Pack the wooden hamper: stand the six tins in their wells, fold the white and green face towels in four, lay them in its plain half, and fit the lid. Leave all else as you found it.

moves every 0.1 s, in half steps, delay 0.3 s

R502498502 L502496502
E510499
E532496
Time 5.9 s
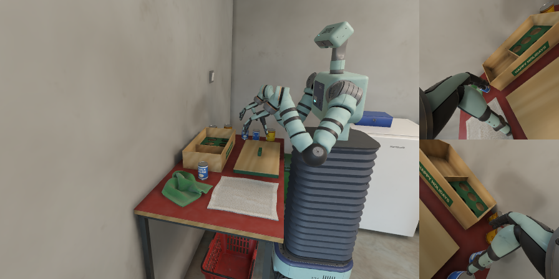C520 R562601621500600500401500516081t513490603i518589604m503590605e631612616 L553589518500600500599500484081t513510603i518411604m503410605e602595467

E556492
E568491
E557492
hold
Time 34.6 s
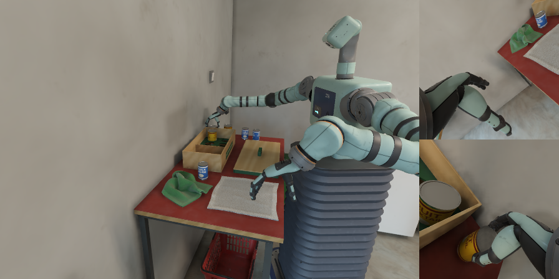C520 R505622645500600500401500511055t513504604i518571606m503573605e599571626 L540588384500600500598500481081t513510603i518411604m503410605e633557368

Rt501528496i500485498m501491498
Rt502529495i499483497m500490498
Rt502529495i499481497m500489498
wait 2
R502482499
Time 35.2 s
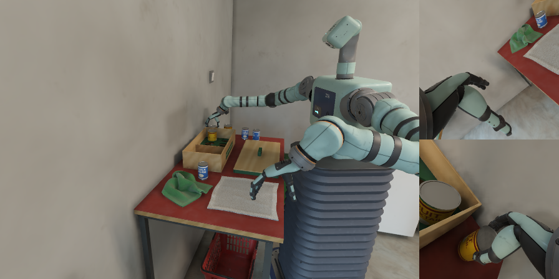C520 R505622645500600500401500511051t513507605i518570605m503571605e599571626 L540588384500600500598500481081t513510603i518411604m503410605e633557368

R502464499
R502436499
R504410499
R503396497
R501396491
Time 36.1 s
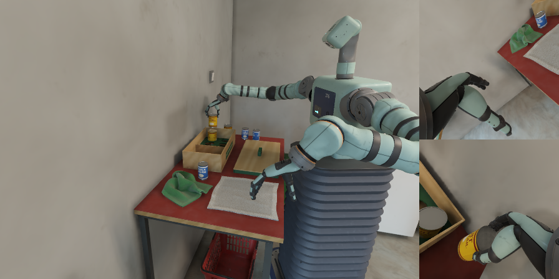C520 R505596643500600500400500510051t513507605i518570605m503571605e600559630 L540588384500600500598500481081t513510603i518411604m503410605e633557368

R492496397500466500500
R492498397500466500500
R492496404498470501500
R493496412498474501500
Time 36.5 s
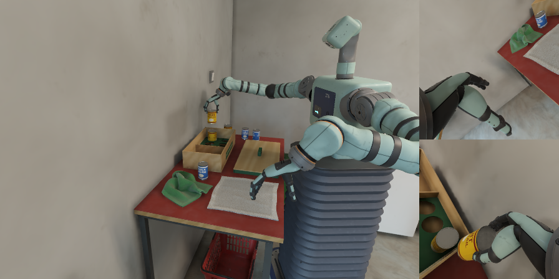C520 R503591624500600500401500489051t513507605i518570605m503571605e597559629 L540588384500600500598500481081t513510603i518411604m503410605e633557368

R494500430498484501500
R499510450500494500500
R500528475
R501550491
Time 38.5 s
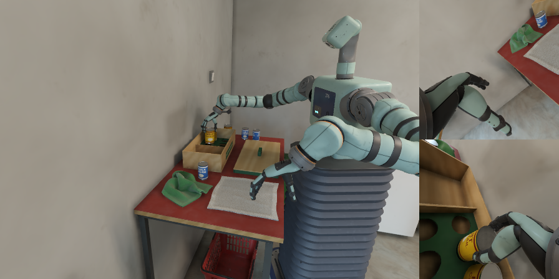C520 R500613599500600500406500467051t513507605i518570605m503571605e593573622 L540588384500600500598500481081t513510603i518411604m503410605e634557368

R502506499
R503506501
R503506501
R502506499
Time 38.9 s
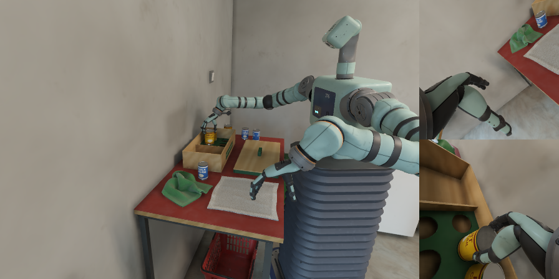C520 R499616600500600500406500467051t513507605i518570605m503571605e593574621 L540588384500600500598500481081t513510603i518411604m503410605e634557368

R502506499
R503506501
R503506501
R502506499
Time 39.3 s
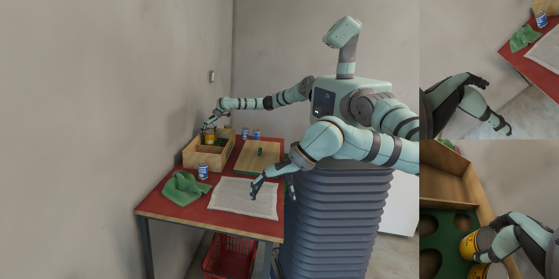C520 R499618600500600500406500467051t513507605i518570605m503571605e593575621 L540588384500600500598500481081t513510603i518411604m503410605e634557368

R504506499
R504506499
hold
R503496501
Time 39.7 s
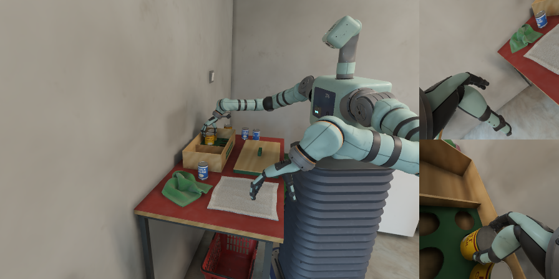C520 R499620600500600500406500467051t513507605i518570605m503571605e593576620 L540588384500600500598500481081t513510603i518411604m503410605e634557368

hold
hold
hold
hold
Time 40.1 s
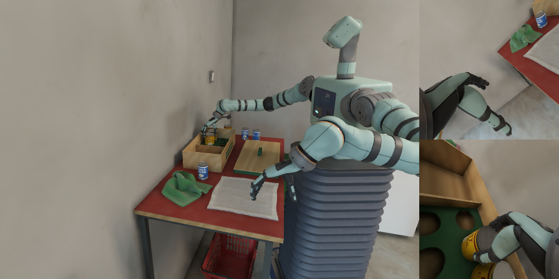C520 R500620599500600500406500467051t513507605i518570605m503571605e593576620 L540588384500600500598500481081t513510603i518411604m503410605e633557368

hold
R503498501t501526496i500483498m500490499
Rt500512499i500492500m500496500
Rt500499500i500501500m500501500
hold
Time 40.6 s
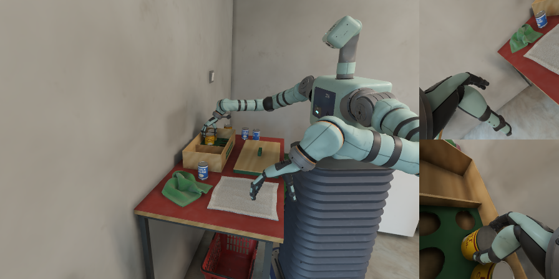C520 R500620600500600500406500467051t513507605i518570605m503571605e593576620 L540588384500600500598500481081t513510603i518411604m503410605e634557368

Rt500498500i500501500m500501500
Rt500498500i500502500m500502500
Rt500496500i500503500m500504500
Rt500495500i500506500m500506500
Ri500504500m500503500
Rt500498500
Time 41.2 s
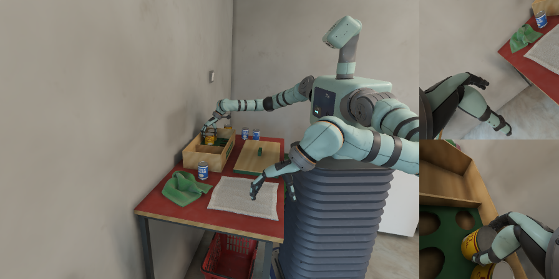C520 R500621600500600500406500467057t513504605i518573605m503574605e593576620 L540588384500600500598500481081t513510603i518411604m503410605e633557368

hold
R502486499t500501500
R503472501
R503446503
R506418504t500498500i500502500m501501500
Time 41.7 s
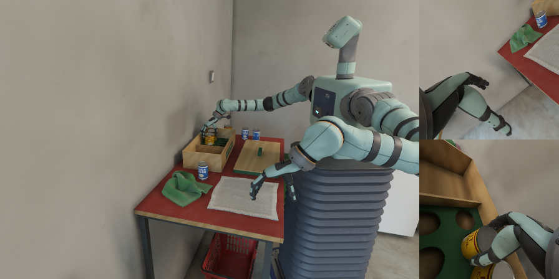C520 R500620600500600500406500467065t513500605i518578605m503578605e593576620 L540588384500600500598500481081t513510603i518411604m503410605e633557368

R521422527500498500500t500493500i500507500m501507500
R540446559t500492500i500508500
R551474580500496500500m500506500
R556492589500496500500
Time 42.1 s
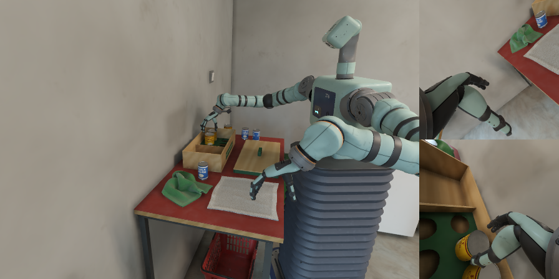C520 R500607601500600500406500467066t513500605i518579605m503579605e594568625 L540588384500600500598500481081t513510603i518411604m503410605e633557368

R559502590500496500500
R559504590500496500500
R558504588501496497500
R558504588501496497500
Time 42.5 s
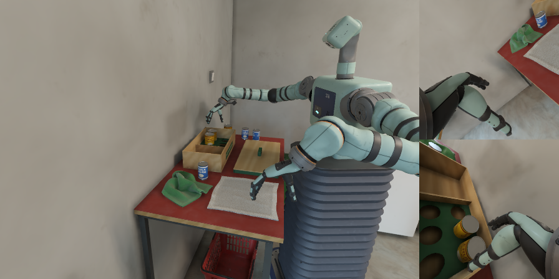C520 R511603618499600500407499464080t513493604i518586605m504586606e607564632 L540588384500600500598500481081t513510603i518411604m503410605e633557368

R554510583500496500500
R552520578500496500500
R537526555
R519530525
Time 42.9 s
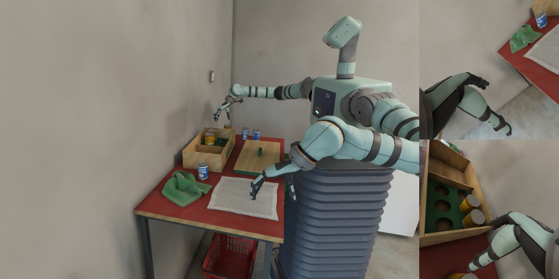C520 R523604636500600500408500462081t513493604i518586605m504586606e615562635 L540588384500600500598500481081t513510603i518411604m503410605e633557368

R507520508
hold
R501498497
hold
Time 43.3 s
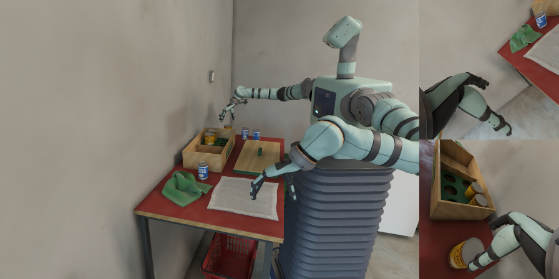C520 R530611648499600500408499460081t513493604i518586605m504586606e619564635 L540588384500600500598500481081t513510603i518411604m503410605e633557368

hold
hold
R505506503
R508518506
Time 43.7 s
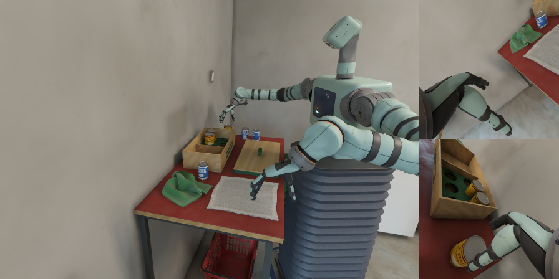C520 R530611648500600500408500460081t513493604i518586605m504586606e619564635 L540588384500600500598500481081t513510603i518411604m503410605e633557368

R508532506
R508542506
R505536503
R503524501
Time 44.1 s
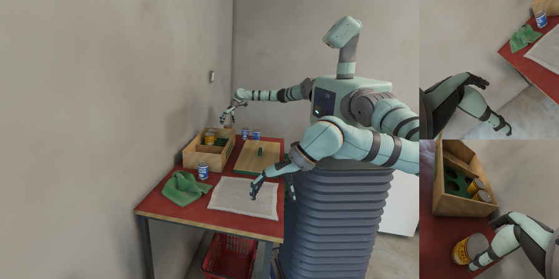C520 R531616649500600500408500460081t513493604i518586605m504586606e619567634 L540588384500600500598500481081t513510603i518411604m503410605e633557368

R502510499
R502500499
hold
Rt500506500i500497500m500496500
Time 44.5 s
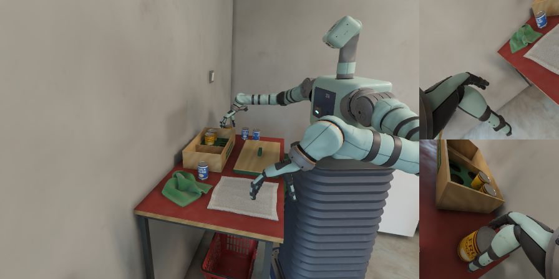C520 R532622650500600500408500460081t513493604i518586605m504586606e618570633 L540588384500600500598500481081t513510603i518411604m503410605e633557368

hold
Ri500496500m500496500
Rt500504500i500496500m500496500
Rt500505500i500496500m500496500
Rt500506500i500496500m500495500
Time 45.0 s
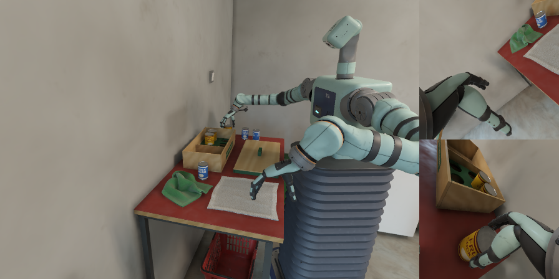C520 R532622650500600500408500460068t513500604i518580606m504580606e618570633 L540588384500600500598500481081t513510603i518411604m503410605e633557368

Rt500505500i500496500m500495500
Rt500505500i500496500m500495500
Rt500505500i500496500m500495500
R502498499t499500500i500496500m500495500
Rt500499500i500496500m500495500
Ri500496500m500500499
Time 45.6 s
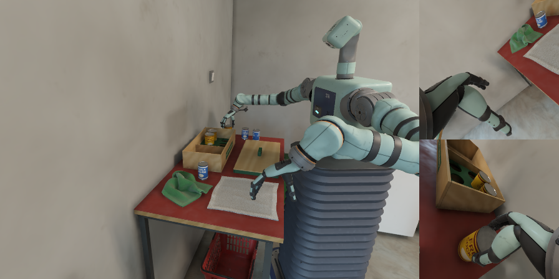C520 R532622650500600500408500460057t513505604i518575606m504574606e618570633 L540588384500600500598500481081t513510603i518411604m503410605e633557368

Ri500496500m500501500
Rt500501500i500501500m500499500
Rt500512500i500495500m500496500
Rt501522498i499488499m500492499
Rt502529495i499482497m500489498
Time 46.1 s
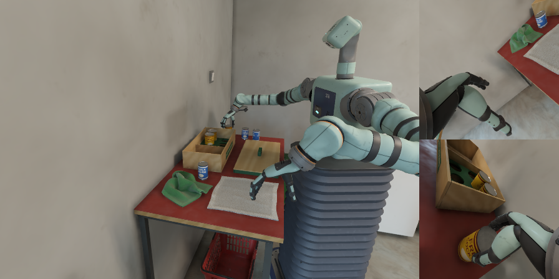C520 R532622649500600500408500460055t513505604i518572606m504572605e618570633 L540588384500600500598500481081t513510603i518411604m503410605e633557368

Ri499482497
Rt501528495i500481497m500488498
hold
hold
hold
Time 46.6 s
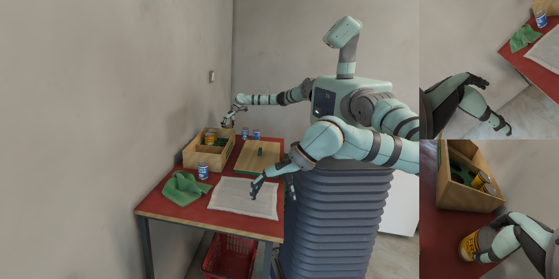C520 R532622650500600500408500460051t513508605i518570605m503572605e618570633 L540588384500600500598500481081t513510603i518411604m503410605e633557368

hold
R502482499
R502462499
R502430499
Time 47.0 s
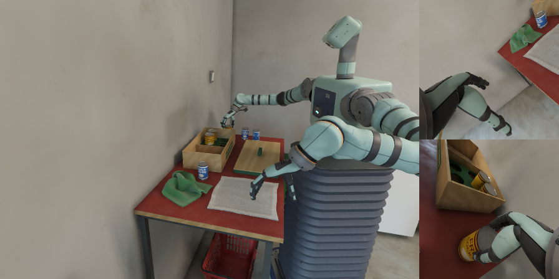C520 R532622650500600500408500460050t513508605i518570605m503571605e618570633 L540588384500600500598500481081t513510603i518411604m503410605e633557368

R503404497
R501390496
R496392489
R481418460
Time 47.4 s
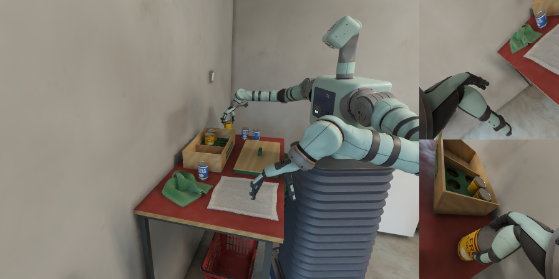C520 R532609650500600500408500460050t513508605i518570605m503571605e620563635 L540588385500600500598500481081t513510603i518411604m503410605e633557368

R465448429499502498500
R455472414
R451486407500502500500
R450494405
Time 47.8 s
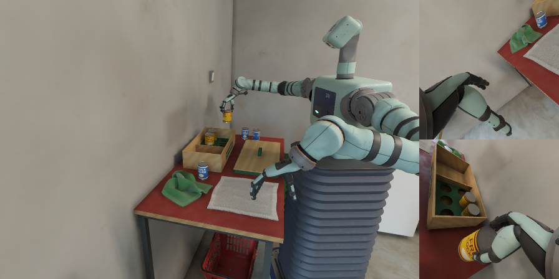C520 R527592641501600500408501461050t513508605i518570605m503571605e618554637 L540588384500600500598500481081t513510603i518411604m503410605e633557368

R452496404499502503500
R452496404499504503500
R452494402
R452494402498502501500
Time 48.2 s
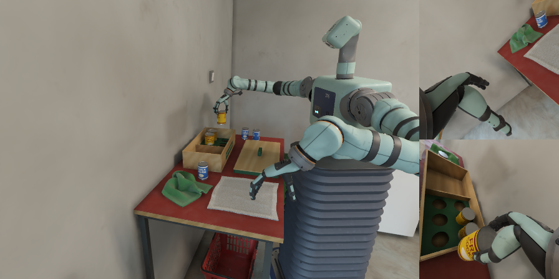C520 R516591621501600501407501462050t513508605i518570605m503571605e609555634 L540588384500600500598500481081t513510603i518411604m503410605e633557368

R452494404498504501500
R454496410501504502500
R458496415
R465496431
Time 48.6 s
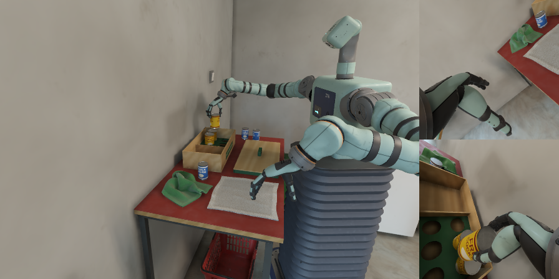C520 R505591599501600500406501465050t513508605i518570605m503571605e595558628 L540588384500600500598500481081t513510603i518411604m503410605e633557368

R476502451
R489526472
R499548490e500538485
R503568501e506546487
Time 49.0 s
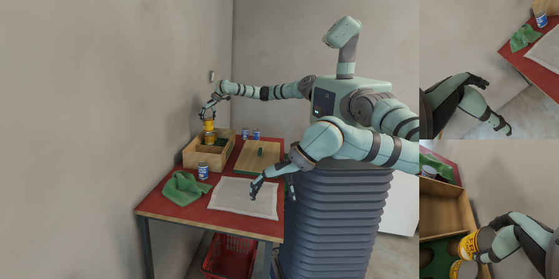C520 R497591585501600501406501466050t513508605i519570605m503571605e586560622 L540588384500600500598500481081t513510603i518411604m503410605e634557368

R503576503e509542489
R503562501
R502538499
R502516499
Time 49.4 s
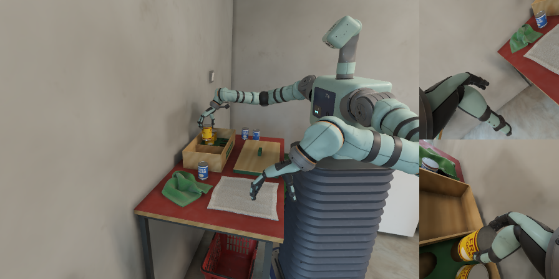C520 R496606582501600500406501466050t513508605i519570605m503571605e585570618 L540588384500600500598500481081t513510603i518411604m503410605e634557368

hold
hold
hold
hold
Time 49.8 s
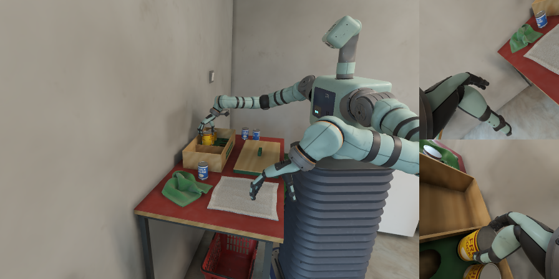C520 R496612582500600500406501466050t513508605i519570605m503571605e585572617 L540588384500600500598500481081t513510603i518411604m503410605e634557368

hold
R503494501
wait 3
R503498501
R501502502
R501506502
